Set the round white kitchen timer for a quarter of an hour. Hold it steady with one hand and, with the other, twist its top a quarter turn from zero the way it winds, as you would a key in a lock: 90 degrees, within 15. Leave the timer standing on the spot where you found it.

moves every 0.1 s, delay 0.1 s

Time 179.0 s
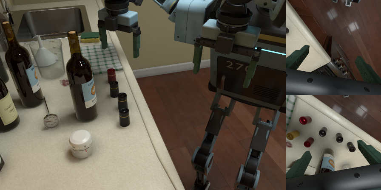C538 R481594429500600499586499450110e485541507 L546583376500600500586500449110e619543356

hold
R501502497500495502500 L497502498500494501500
R503504493499488506496 L493504496501486503495
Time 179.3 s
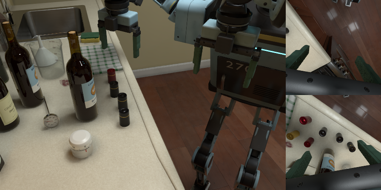C538 R481594429500600499587500450110e485541507 L545583376500600500587500450110e619543356

R506508489499479511500 L489507493501476505500
R508510486500471515500 L486509490502467507497
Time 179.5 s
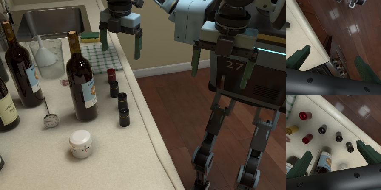C538 R482595427494600498592505461106e485541506 L543584375497600501593503462105e619543356

R509511484502468517500 L484510489504463507500
R509512483504467518496 L483511488505462507497e502500499
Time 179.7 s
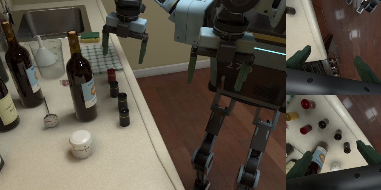C538 R484597424482598496597517483106e486539504 L540586373492600501599508488102e619543356

R505513482506468519500 L483511489506462508500e502499499
R500513481508468519500 L483511489506462508497e502499499
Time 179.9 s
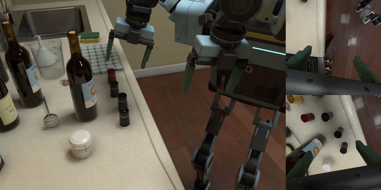C538 R486600420470595494595530508102e487536500 L536589370486599502598513517099e620543355

R496512480510469519500 L483511489508462507500
R492511479511470519495e499496469 L482511489509462507497
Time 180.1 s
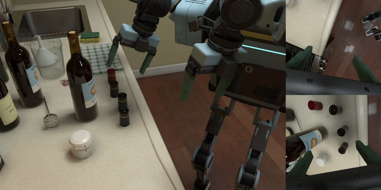C538 R485603416458590492585542533102e488533494 L533591368480598502588517545096e620543355

R490510479513471520500e489509468 L483511488510463507500
R489509479515473520500e485516467 L482510489511464507497
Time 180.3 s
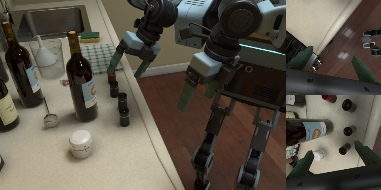C538 R484605411447584489568549554097e488531487 L529594365474597503571517569093e620544355

R489508479517474521500e486517465 L482510489513464507500
R489508479519476521496e488518465 L483511489514464507497
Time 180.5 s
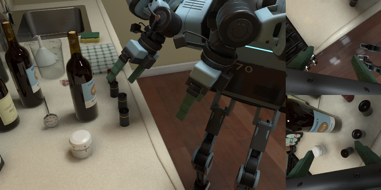C538 R481607407437577487547550572097e485534480 L525596363469595503549513587090e619545354

R489507479520477521500e491518465 L484510489514464507500
R489507479521478522500e494518465 L484511489515464506497
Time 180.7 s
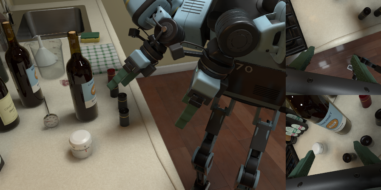C538 R479609402428568486525544586093e482538472 L521598360463593504523505597087e619546354

R489507479523480522500e497516465 L483509489517465507500
R490508479524482522495e500517464 L483511488518465507497
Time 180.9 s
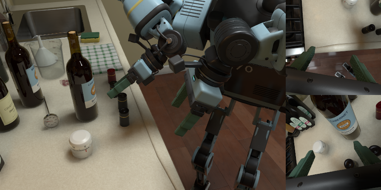C538 R476611398420558484503531595093e481542464 L518600358458590504496493600084e618546354

R489510474521486519500e501518465 L483510488519466506500
R486515467516490514500e498526467 L483510489520467506500
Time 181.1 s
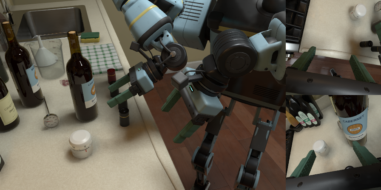C538 R474613393414548482487513598088e480546457 L514603355452588505471479593081e618548353

R485518464509495508500e494534473 L484509490518470505500
R486518466e495532479 L487508492516475504497
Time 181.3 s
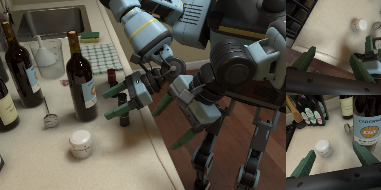C538 R471616385411542482481501598088e480551449 L510605353447585506451464579081e616549353

R489515472e498524484 L490506494512482504500
R492510479499500500497e497519491 L494503495509487503500
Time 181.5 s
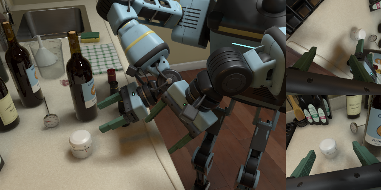C538 R468620378410541482480499598088e479558444 L507607351444582506440454565078e615551353

R495506488499500500497e497514496 L497501497505492502500
L498501499502497501500
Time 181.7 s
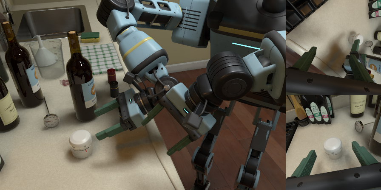C538 R466622374410540482480500598085e479563441 L506607350442581506435449557078e615551353

hold
hold
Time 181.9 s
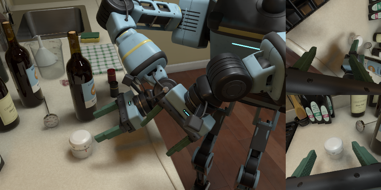C538 R466622374410540482480500598085e478564441 L506607350441581506435449556078e615552353

hold
R500500499
hold
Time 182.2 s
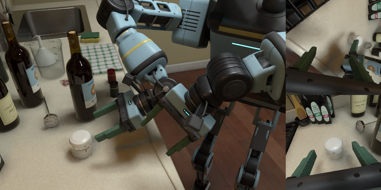C538 R466622374410540482480500598085e478564441 L506607350441581506435449556078e615552353

R500500500
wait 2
R496506499
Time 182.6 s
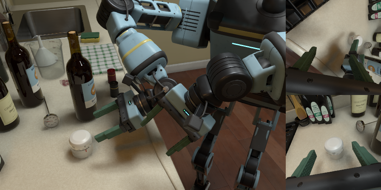C538 R466622374410540482480500598085e478564441 L506607350441581506435449556078e615552353

R490516497500500500497
R484524496 L500500500
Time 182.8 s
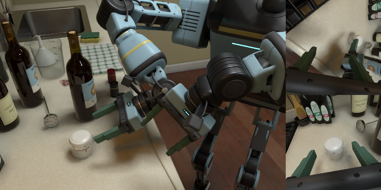C538 R465624373410540482480500598085e478564441 L506607350441581506435449556078e615552353

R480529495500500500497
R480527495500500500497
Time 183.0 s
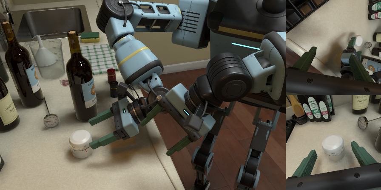C538 R461630372410540482480500598081e478567440 L506607350441581506435449556078e615552353

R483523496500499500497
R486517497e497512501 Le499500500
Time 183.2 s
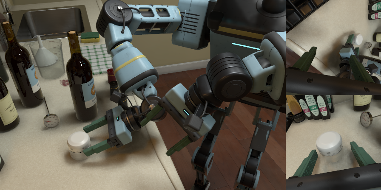C538 R457635371410540482480500598078e478570439 L506607350441581506435449556078e615552353

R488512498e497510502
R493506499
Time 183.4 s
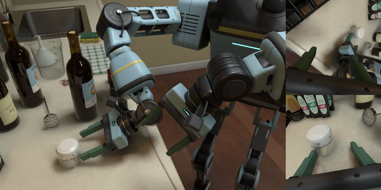C538 R454639371410540481480500598078e477573439 L506607350441581506435449556078e615552353

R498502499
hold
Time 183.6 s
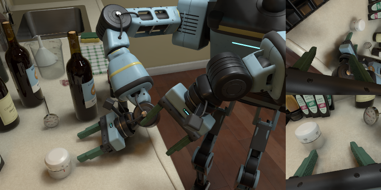C538 R453640370410540481480500598078e477574440 L506607350441581506435449556078e615551353

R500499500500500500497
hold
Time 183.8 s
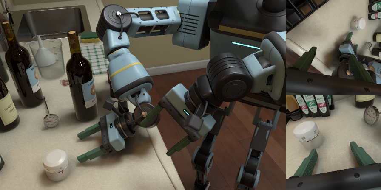C538 R453640370410540481480500598078e477574439 L506607350441581506435449556078e615551353

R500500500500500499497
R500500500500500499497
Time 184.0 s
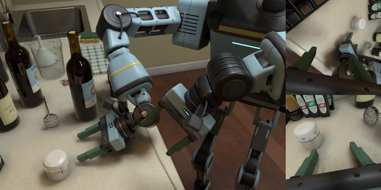C538 R452640370410540481480500598074e477574440 L506607350441581506435449556078e615551353

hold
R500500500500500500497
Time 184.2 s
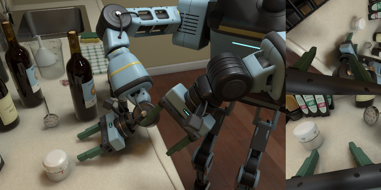C538 R452640370411541481480500598072e477574440 L506607350441581506435449556078e615551353

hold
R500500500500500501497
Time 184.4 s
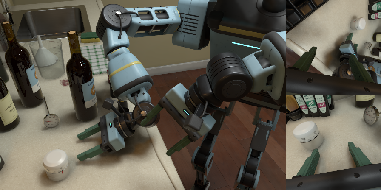C538 R452640370411541481480500598069e477574440 L506607350441581506435449556078e615551353

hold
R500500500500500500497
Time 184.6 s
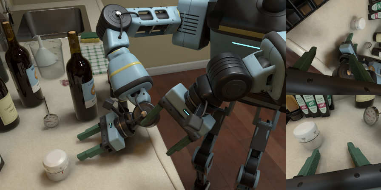C538 R452640370410540481480500598066e477574440 L506607350441581506435449556078e615551353

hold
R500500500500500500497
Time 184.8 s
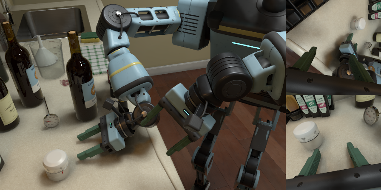C538 R452640370411541481480500598063e477574440 L506607350441581506435449556078e615551353

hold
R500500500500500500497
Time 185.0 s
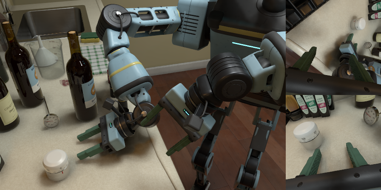C538 R452640370410540481480500598060e477574440 L506607350441581506435449556078e615551353

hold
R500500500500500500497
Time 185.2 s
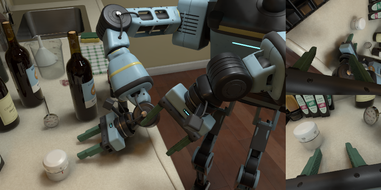C538 R452640370410540481480500598057e477574440 L506607350441581506435449556078e615551353

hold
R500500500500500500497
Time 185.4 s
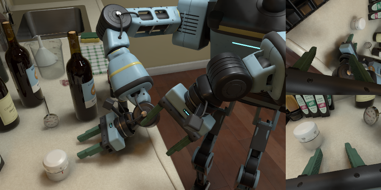C538 R452640370410540481480500598054e477574440 L506607350441581506435449556078e615551353

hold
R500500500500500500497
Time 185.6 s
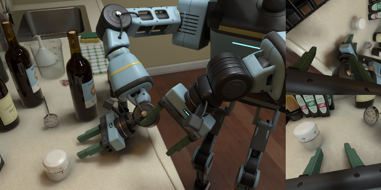C538 R452640370410540481480500598051e477574440 L506607350441581506435449556078e615551353

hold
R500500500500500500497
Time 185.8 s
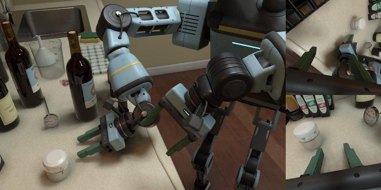C538 R452640370410540481480500598048e477574440 L506607350441581506435449556078e615551353

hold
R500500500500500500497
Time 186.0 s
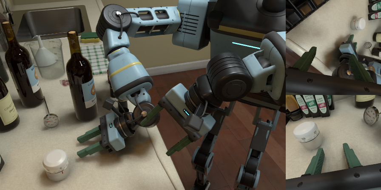C538 R452640370410540481480500598045e477574440 L506607350441581506435449556078e615551353

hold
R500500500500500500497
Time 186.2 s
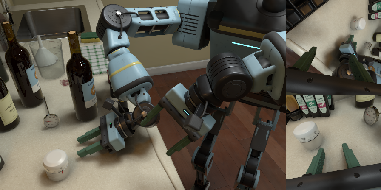C538 R452640370410540481480500598042e477574440 L506607350441581506435449556078e615551353

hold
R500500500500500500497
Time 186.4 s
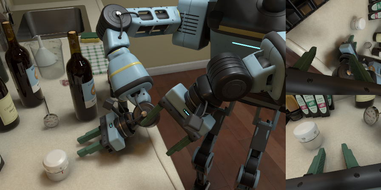C538 R452640370410540481480500598039e477574440 L506607350441581506435449556078e615551353

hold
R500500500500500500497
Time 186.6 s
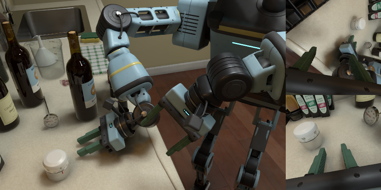C538 R452640370410540481480500598036e477574440 L506607350441581506435449556078e615551353

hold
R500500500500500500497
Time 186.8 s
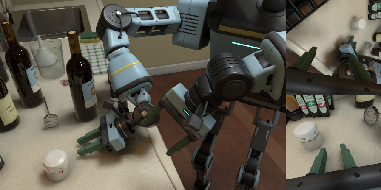C538 R452640370410540481480500598033e477574440 L506607350441581506435449556078e615551353

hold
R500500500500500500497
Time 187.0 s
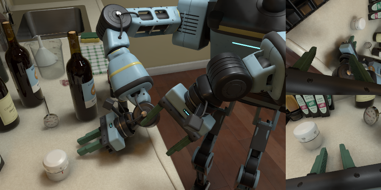C538 R452640370410540481480500598030e477574440 L506607350441581506435449556078e615551353

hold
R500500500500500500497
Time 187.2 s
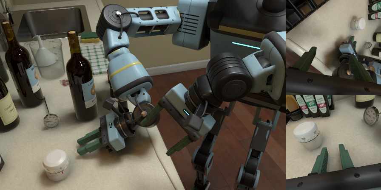C538 R452640370410540481480500598027e477574440 L506607350441581506435449556078e615551353

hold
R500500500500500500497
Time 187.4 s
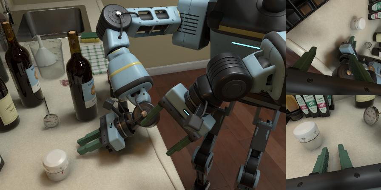C538 R452640370410540481480500598024e477574440 L506607350441581506435449556078e615551353

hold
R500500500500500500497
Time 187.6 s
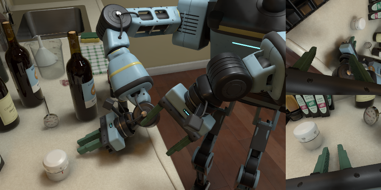C538 R452640370410540481480500598021e477574440 L506607350441581506435449556078e615551353

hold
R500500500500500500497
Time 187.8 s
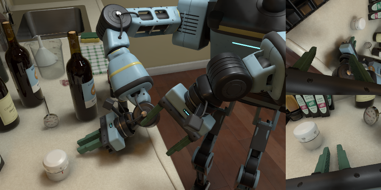C538 R452640370410540481480500598018e477574440 L506607350441581506435449556078e615551353

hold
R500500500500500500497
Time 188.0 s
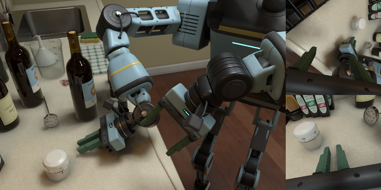C538 R452640370410540481480500598015e477574440 L506607350441581506435449556078e615551353

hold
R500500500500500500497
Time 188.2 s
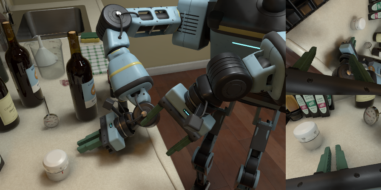C538 R452640370410540481480500598012e477574440 L506607350441581506435449556078e615551353

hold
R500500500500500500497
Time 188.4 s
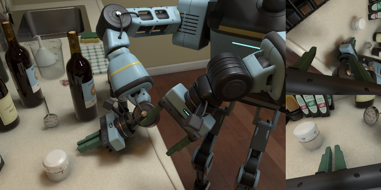C538 R452640370410540481480500598008e477574440 L506607350441581506435449556078e615551353

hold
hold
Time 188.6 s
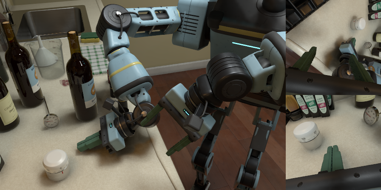C538 R452640370410540481480500598001e477574440 L506607350441581506435449556078e615551353

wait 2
R503498492500499500540e500506498 L499496494503503498500
R505497483500497500540e501510495 L499491487506506497500
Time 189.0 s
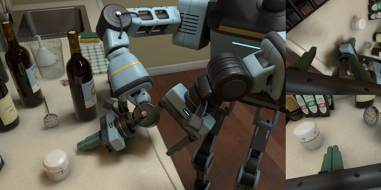C538 R453640370411540481479500598003e477574440 L506607350441581506435449556078e615551353

R504497475500495499540e503507493 L499489482507507497500
R502495472500494500540e503509493 L499487482507508498500
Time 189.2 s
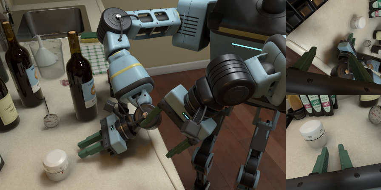C538 R454639366411541479477500597032e477577439 L506605347444582513437447557078e613556352

R501498477500495500540e501515495 L499491487506506498500
R499501484500496500533e500514497 L499495491505504498500
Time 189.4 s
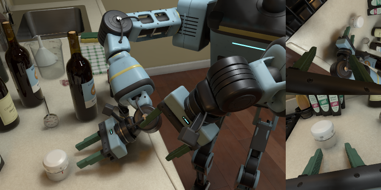C538 R454638360412541475473500596061e478578437 L506602343446582521439445558078e610560352

R498499491e500506499
R500500497500499500500
